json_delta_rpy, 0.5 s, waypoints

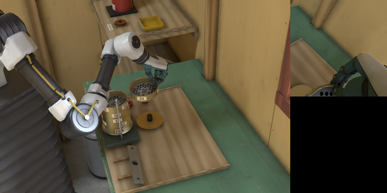R 421 -401 1014, -2 2 -100, 89 -45 -2, 0, tips 14 41 124, 24 50 125, 7 53 124, -10 42 56, -22 41 52. Base. Camera -495 -1131 1820, 61 52 -60, 61 -79 -7

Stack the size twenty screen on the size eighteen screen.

{"arm": {"position": {"x": -81.7, "y": 63.5, "z": 5.5}, "rotation": {"roll": 0.4, "pitch": 1.5, "yaw": -17.9}, "thumb": {"thumb_x": 8.0, "thumb_y": 41.0, "thumb_z": -25.0}, "index": {"index_x": -5.7, "index_y": -18.8, "index_z": -10.0}, "middle": {"middle_x": -2.7, "middle_y": -17.3, "middle_z": -10.3}, "ring": {"ring_x": 0.0, "ring_y": 2.0, "ring_z": -1.0}, "little": {"little_x": 0.0, "little_y": 1.0, "little_z": -1.0}}, "base": {"forward": 0.1, "left": 0.2, "turn_left": 0.0}}
